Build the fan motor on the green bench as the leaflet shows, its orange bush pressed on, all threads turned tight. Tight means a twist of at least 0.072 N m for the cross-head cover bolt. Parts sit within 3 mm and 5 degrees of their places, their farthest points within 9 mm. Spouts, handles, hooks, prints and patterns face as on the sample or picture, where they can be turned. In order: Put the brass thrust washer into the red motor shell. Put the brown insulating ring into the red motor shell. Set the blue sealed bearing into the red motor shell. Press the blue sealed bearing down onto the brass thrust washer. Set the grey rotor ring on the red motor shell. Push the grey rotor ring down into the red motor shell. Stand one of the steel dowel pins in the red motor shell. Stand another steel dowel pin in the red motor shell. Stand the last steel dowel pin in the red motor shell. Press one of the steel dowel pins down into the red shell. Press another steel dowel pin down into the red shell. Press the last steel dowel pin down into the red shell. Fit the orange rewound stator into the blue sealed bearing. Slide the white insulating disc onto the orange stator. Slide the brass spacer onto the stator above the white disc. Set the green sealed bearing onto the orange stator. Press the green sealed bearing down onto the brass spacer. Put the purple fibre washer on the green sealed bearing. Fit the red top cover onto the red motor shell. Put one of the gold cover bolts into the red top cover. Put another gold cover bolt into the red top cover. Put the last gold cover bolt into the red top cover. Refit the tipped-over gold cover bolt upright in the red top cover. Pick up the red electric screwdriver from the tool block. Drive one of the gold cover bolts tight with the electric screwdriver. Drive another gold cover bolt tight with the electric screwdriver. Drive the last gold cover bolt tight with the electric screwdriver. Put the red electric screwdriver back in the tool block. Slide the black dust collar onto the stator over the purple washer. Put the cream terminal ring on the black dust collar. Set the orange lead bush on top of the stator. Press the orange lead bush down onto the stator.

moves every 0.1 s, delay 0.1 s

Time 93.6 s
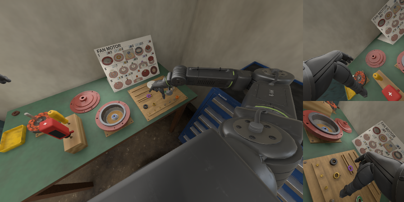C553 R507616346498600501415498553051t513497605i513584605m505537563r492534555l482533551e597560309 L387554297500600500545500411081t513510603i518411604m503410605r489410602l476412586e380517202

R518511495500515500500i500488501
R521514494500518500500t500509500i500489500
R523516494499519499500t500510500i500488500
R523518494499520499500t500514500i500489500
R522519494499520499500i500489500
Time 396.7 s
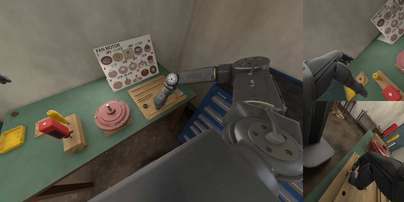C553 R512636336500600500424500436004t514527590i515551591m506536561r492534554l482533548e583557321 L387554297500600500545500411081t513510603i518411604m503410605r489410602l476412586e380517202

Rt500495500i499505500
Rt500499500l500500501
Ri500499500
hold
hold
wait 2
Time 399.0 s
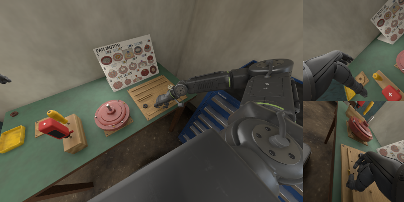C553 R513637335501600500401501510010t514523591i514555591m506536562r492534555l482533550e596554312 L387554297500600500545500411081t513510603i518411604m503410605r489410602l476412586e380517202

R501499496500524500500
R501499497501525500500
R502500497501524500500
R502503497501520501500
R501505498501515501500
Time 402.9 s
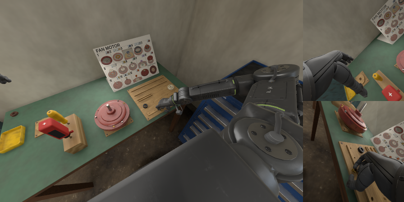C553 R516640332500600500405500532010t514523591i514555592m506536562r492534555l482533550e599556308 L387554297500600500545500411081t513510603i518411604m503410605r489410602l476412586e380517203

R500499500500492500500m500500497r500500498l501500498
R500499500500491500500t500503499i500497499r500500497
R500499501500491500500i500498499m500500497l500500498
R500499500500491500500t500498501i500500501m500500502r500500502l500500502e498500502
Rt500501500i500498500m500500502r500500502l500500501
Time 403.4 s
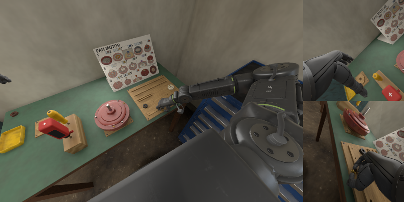C553 R516640332500600500402500521005t514527590i515551591m506536559r492534553l482533547e598555309 L387554297500600500545500411081t513510603i518411604m503410605r489410602l476412586e380517203

Rt500500501i500501501m500500503r500500503l500500502
Rt500502499i500498499m500500501r499500500
Rt500501500i500501500r500500501l500500501
R500500499
Rt500500501
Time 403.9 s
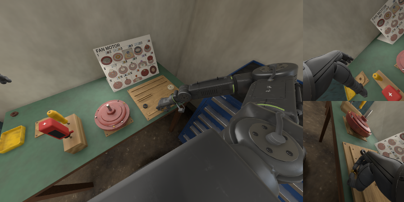C553 R516640333500600500401500517004t515527590i515551591m506536562r492534555l482533550e598556309 L387554297500600500545500411081t513510603i518411604m503410605r489410602l476412586e380517203

hold
hold
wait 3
R500500499506499499500
R499500499512498498500
R498500498518497497500
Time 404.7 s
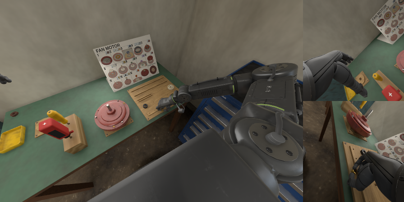C553 R516640333501600505401500516005t515527591i515552591m506536562r492534556l482533550e598556309 L387554297500600500545500411081t513510603i518411604m503410605r489410602l476412586e380517202

R498499498521497497500
R498500498522497497500
R498500499522497498500i500501501
R498501499522497498500
R499501499520497498500
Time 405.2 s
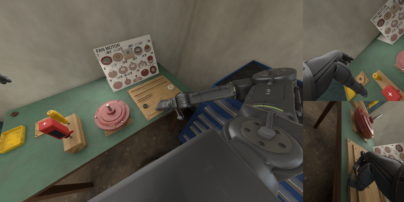C553 R515640333504594534401500512004t515527591i515551591m506536562r492534556l482533550e599559307 L387554297500600500545500411081t513510603i518411604m503410605r489410602l476412586e380517203

R499501499517498498500i499502501
R499501499513498499500
R500501499508499499500
R500501500i499503502
hold
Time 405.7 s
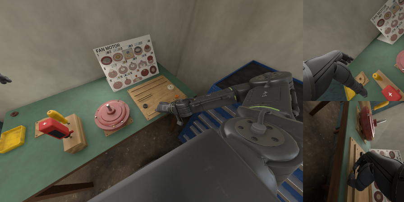C553 R515640333505587550400500510004t515527591i515551591m506536562r492534556l482533550e599562307 L387554297500600500545500411081t513510603i518411604m503410605r489410602l476412586e380517203

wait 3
Ri499503501
hold
hold
R500502500t500505499i501496500
Ri501495500
R501503501t500505500
Rt500503500i501495500
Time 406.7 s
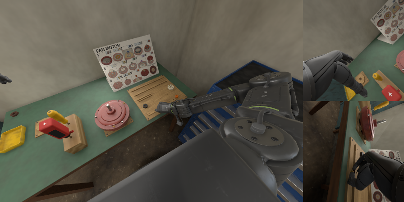C553 R515640333504586550400499510000t515531590i515548592m506536562r492534556l482533550e599562307 L387554297500600500545500411081t513510603i518411604m503410605r489410602l476412586e380517203

Rt500499499i500499499
R502503501t501501498i500497498m500500498r499500498l500500499
Rl500500498
Rt501504499m500500497r500500497
Ri500498500m500500497l500500498
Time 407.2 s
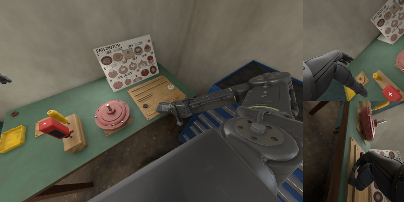C553 R515640333505586550400500510000t514530590i516547591m506536560r491534554l482533548e599562307 L387554297500600500545500411081t513510603i518411604m503410605r489410602l476412586e380517203

R501501501r500500498l501500498
R501500501m500500498r500500498
hold
R501499501
Rt501503498r500501499l500501499
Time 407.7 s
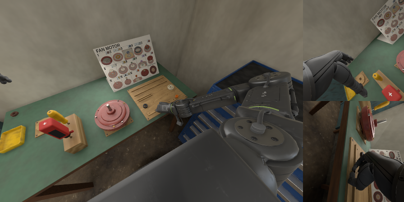C553 R515640333505587550400500510000t514530591i515547592m506536557r492533551l483533546e599562307 L387554297500600500545500411081t513510603i518411604m503410605r489410602l476412586e380517203

R501499500
hold
hold
R500495500
R500491501499500500500
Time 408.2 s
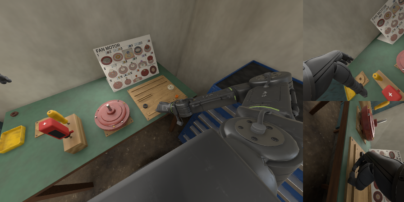C553 R515640333505586550400500510000t515530590i515547592m506536557r492534551l482534546e599562307 L387554297500600500545500411081t513510603i518411604m503410605r489410602l476412586e380517203

R500488502496503502500t500503499
R500489503492506505500t500501500i501498499
R501491504488509507500
R501493504488509507500t499502502i500497501m499500506r500499505l500499504
Ri500498501
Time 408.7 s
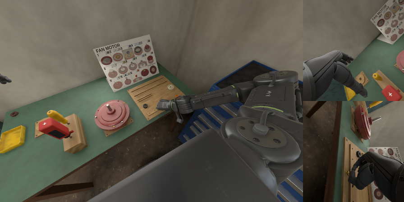C553 R515636335504591541401496517000t515533589i516544591m506536557r492534551l482534546e601559305 L387554297500600500545500411081t513510603i518411604m503410605r489410602l476412586e380517203

Rt500503501l500499504
Rt500501499i500498499m500501501
Rt500503498i500496498m500500498r500501498l500500499
Rr500500498l500500498
R500500498503498499500m500500497r500500497
R500502496506495497500r500500498l500500498
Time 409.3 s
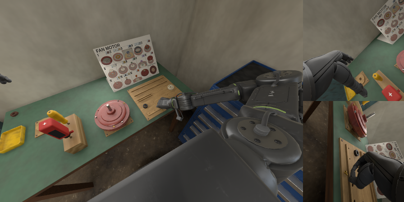C553 R515635335502593537402494521000t514534590i516543592m505536561r492534554l482533549e601559305 L387554297500600500545500411081t513510603i518411604m503410605r489410602l476412586e380517203

R500501497503497498500m500500498
R500498500496502502500m500500498r500501498l500501498
R501496503490507505500
R502495505487510507500
R503496506485511508500t501502499
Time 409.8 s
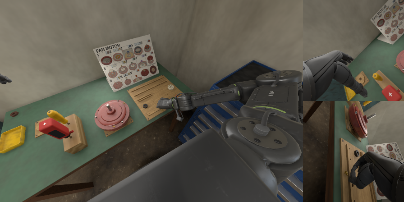C553 R515635335501595532403493524000t514534590i516543592m505536558r492534551l482534546e601559305 L387554297500600500545500411081t513510603i518411604m503410605r489410602l476412586e380517203

R503496507485512509500i501498498
R503497507485511509500
R504498507485511509500
R504498506485511508500
R504499506485511508500
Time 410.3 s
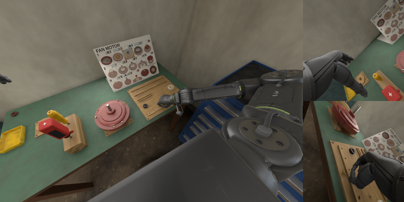C553 R516634337494599513409489539000t515534590i517543592m505536557r492535551l482534546e603557304 L387554297500600500545500411081t513510603i518411604m503410605r489410602l476412586e380517203

R504499506485511508500
R504500506485511508500
R504500507485511508500
R505500507485511508500t500501499
R504500506485511509500
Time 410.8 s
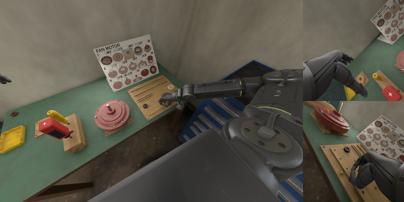C553 R517634340483598493417490555000t515534590i517543592m505536557r492535551l482534546e603556303 L387554297500600500545500411081t513510603i518411604m503410605r489410602l476412586e380517203

R504500506485512509500
R504500506485512508500
R505500506485512508500
R505500506485511508500
R504501506485511509500
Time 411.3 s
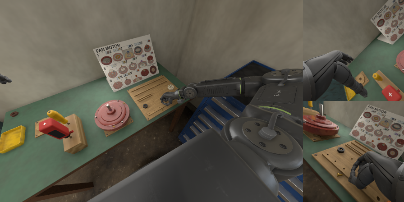C553 R518635342469592476429494570000t515534590i517543591m505536557r492535551l482534546e603557303 L387554297500600500545500411081t513510603i518411604m503410605r489410602l476412586e380517203

R503501506487510508500
R503503505490508506500
R503502503494505504500
hold
hold
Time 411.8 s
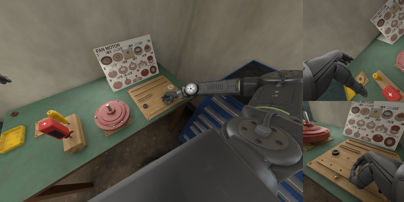C553 R519635344458584467438499578000t515534590i517543591m505536557r492535551l482534546e602558304 L387554297500600500545500411081t513510603i518411604m503410605r489410602l476412586e380517203

hold
hold
hold
Rt500502499
R500500499
R500500498
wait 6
R498499496504494498500t500501499i500499499
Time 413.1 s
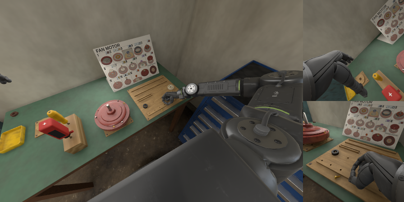C553 R520635344457584467438499578000t514534590i517543591m505536557r492535551l482534546e602558304 L387554297500600500545500411081t513510603i518411604m503410605r489410602l476412586e380517203

R497500493509489497500t500497500i499504500m500500502r500500502l500500501
R496500491512485496500t500493500i499509500m500500504l501499503
R496500490514483495500t500493501i499509501m500500505
R495500490514483495500i499506501m500500502r500500502
R495499489514482495500m500500501l500500502
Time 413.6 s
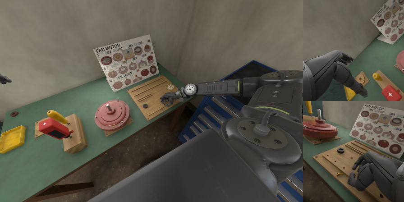C553 R518636341468591473424492564005t514527590i515552592m505536562r492534553l483533549e602558304 L387554297500600500545500411081t513510603i518411604m503410605r489410602l476412586e380517203

R495500489514482495500i499501500r500500502
R496500490514482495500i499500500
R495500490514483495500
R496500489514483496500i500499500r500499501
R496500489514483496500
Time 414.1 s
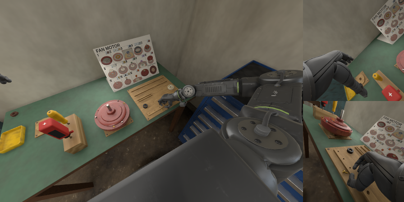C553 R517637337481597487409487538006t514526591i515552592m505536562r492534555l482533550e602558304 L387554297500600500545500411081t513510603i518411604m503410605r489410602l476412586e380517203

R496500489514483496500
R496500489514483495500e497498504
R496500490513484495500e497498504
R497500492509489497500e498498503
hold
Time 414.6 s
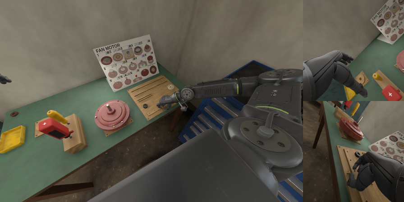C553 R515637334488599501402488516006t514526591i515552592m505536562r492533556l482533550e601557305 L387554297500600500545500411081t513510603i518411604m503410605r489410602l476412586e380517203

hold
hold
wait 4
R501505499
R501510499
R501511499
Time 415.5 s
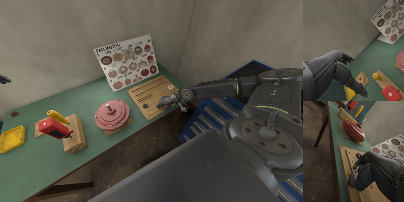C553 R515638334488599501402488515006t514526591i515552592m505536562r492533556l482533550e601558306 L387554297500600500545500411081t513510603i518411604m503410605r489410602l476412586e380517203

R500509500
R500506499
hold
hold
Ri500501500
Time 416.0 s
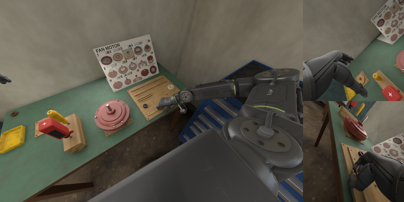C553 R515641334488599501402488515005t514526591i515552592m505536562r492533556l482533550e600558307 L387554297500600500545500411081t513510603i518411604m503410605r489410602l476412586e380517203

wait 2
Rt500505500i500496500
R500500500
Ri500495501
Rt500503500i500495500
Rt500499499i500499499
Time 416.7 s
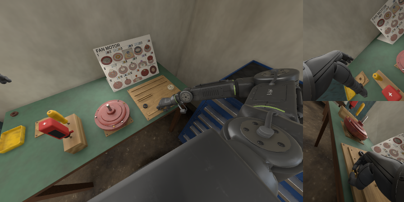C553 R515641334488599501402488515000t514530591i515548592m505536562r492533556l482533550e600559307 L387554297500600500545500411081t513510603i518411604m503410605r489410602l476412586e380517203

Rt501501498i501498498m500500499r500500498l500500499
Rm500500498l500500498
Rt500503499m500500497r500500497
Rl500500498
Rm500500498r500500498l500500498
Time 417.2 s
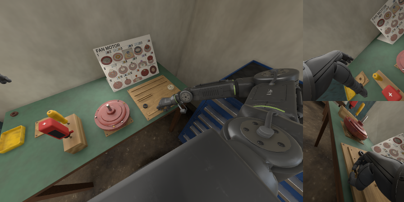C553 R515641334488599501402488515000t515530590i516547591m505536560r492533553l482533548e600559307 L387554297500600500545500411081t513510603i518411604m503410605r489410602l476412586e380517203

hold
Rt501502499i500497499m500501499r499501499l500501499
hold
hold
R501498499
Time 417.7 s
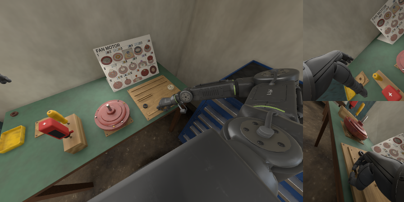C553 R515641334488599501402488515000t515530590i516548591m505537558r491534552l482534547e600559307 L387554297500600500545500411081t513510603i518411604m503410605r489410602l476412586e380517203

R501497499
R500496499
R500494500501499500500
R499492501
R499493505
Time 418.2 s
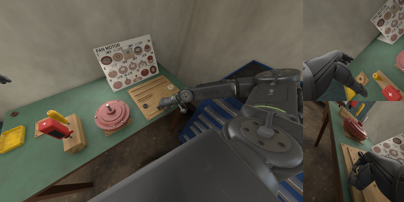C553 R515639334488599502402488515000t515530590i516547591m505537558r491534552l482534547e600558306 L387554297500600500545500411081t513510603i518411604m503410605r489410602l476412586e380517203

R500494508500500500500
R501497510
R501498511
R502499512
R502499512
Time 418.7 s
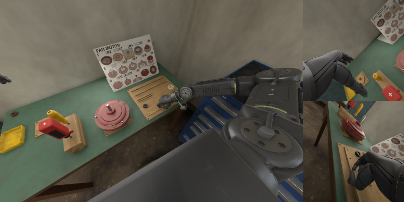C553 R516638338488599502402488514000t515530590i516547591m505537558r491534552l482534547e600558307 L387554297500600500545500411081t513510603i518411604m503410605r489410602l476412586e380517203

R502499511
R501499509
hold
hold
hold
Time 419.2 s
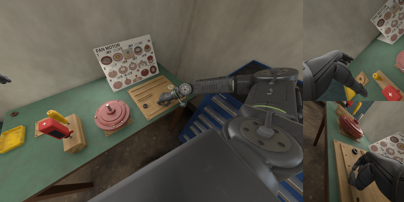C553 R516638342488599502402488514000t515530590i516547591m505537558r491534552l482534547e599558308 L387554297500600500545500411081t513510603i518411604m503410605r489410602l476412586e380517202

hold
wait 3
R501499500494503501500
R502499501488505502500
R503498501483507503500t499502500r500500499
R503498501481508504500
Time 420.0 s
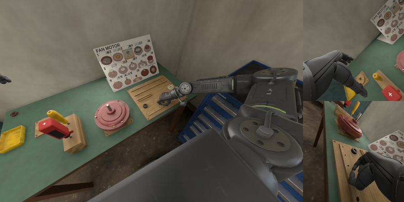C553 R516638342487599494402488519000t515530590i516547591m505537558r491534552l482534547e598559308 L387554297500600500545500411081t513510603i518411604m503410605r489410602l476412586e380517203

R503497501481509504500
R503498501481509505500
R503498501481508505500
R503498501481508504500
R503499501481508504500
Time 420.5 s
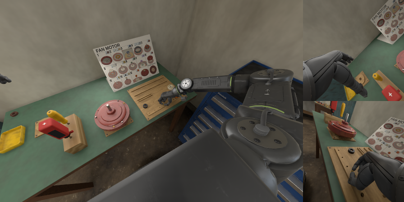C553 R517637342478592467407490535000t514530591i516547591m505537558r491534551l482534546e597561309 L387554297500600500545500411081t513510603i518411604m503410605r489410602l476412586e380517202

R503500501481509504500
R503500501481509504500
R503500501481508504500
R503501501481508504500
R503500501482508504500
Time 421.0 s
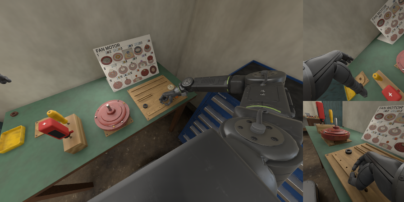C553 R518636342468578447412496548000t514530591i516547591m505537558r491534551l482534546e595563310 L387554297500600500545500411081t513510603i518411604m503410605r489410602l476412586e380517202

R502500500487506503500
hold
hold
hold
hold
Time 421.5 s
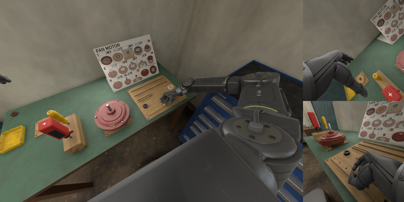C553 R519636342463571440415500553000t514530591i516547591m505537558r491534551l482534546e594565311 L387554297500600500545500411081t513510603i518411604m503410605r489410602l476412586e380517202

hold
hold
Rt501503499
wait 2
R500501498
hold
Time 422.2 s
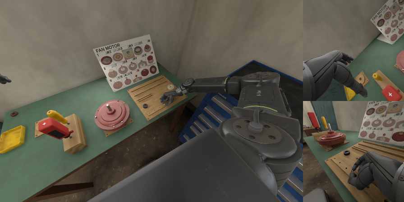C553 R519637342463571440415500553000t514530591i516547591m505537558r491534551l482534546e594565311 L387554297500600500545500411081t513510603i518411604m503410605r489410602l476412586e380517202

R500502498
R500502498e500506498
R500502499
R500502499
R500502500
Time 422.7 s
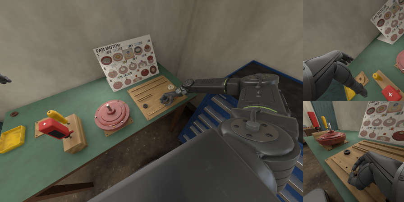C553 R519638342463571440415500552000t514530591i516547591m505537558r491534551l482534546e594566310 L387554297500600500545500411081t513510603i518411604m503410605r489410602l476412586e380517202

R501502500
R501502500e500505498
R501501500
hold
R500500500
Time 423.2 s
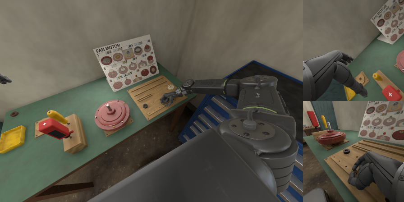C553 R519639342463571440415500553000t515530591i516547591m505537558r491534551l482534546e594568310 L387554297500600500545500411081t513510603i518411604m503410605r489410602l476412586e380517202

hold
hold
hold
hold
hold
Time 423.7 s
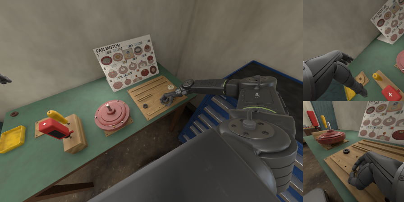C553 R519639342463571440415500553000t515530591i516547591m505537558r491534551l482534546e594568310 L387554297500600500545500411081t513510603i518411604m503410605r489410602l476412586e380517202

hold
R500499499501500499500
R501499500502500498500
R501498500504500497500
R501498501505500497500
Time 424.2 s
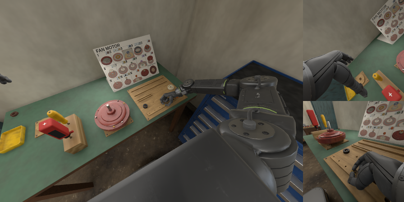C553 R519639342464573441415500553000t515530591i516547591m505537558r491534551l482534546e595567310 L387554297500600500545500411081t513510603i518411604m503410605r489410602l476412586e380517202

R501498501506500497500
R501498500506500497500
R501499500506500496500
R501499500506500496500
R501499501506500496500
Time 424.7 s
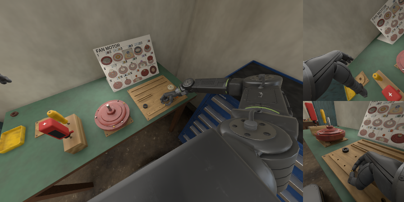C553 R519639343468579448415500552000t515531591i516547591m505537558r491534551l482534546e596566309 L387554297500600500545500411081t513510603i518411604m503410605r489410602l476412586e380517202

R501498501507500496500
R501498500507500496500i500498500
R501499500507500495500t500501499
R500499499508500495500
R500499500507500496500t499503501i500498501m500499505r500500505l501499504
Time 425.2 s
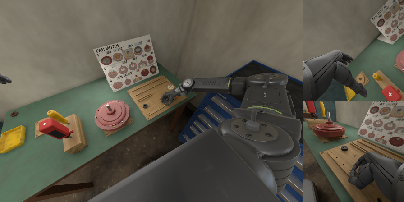C553 R520639344473586456415501553000t515533590i516544591m505537558r491534551l482534546e597563308 L387554297500600500545500411081t513510603i518411604m503410605r489410602l476412586e380517202

hold
Rt500504501m500500504
Rt501502499i501497499m500501501r500500501l500500501
Rt501502498i501496498m500500498r500500498l500500498
R500499499r500500498l500500498
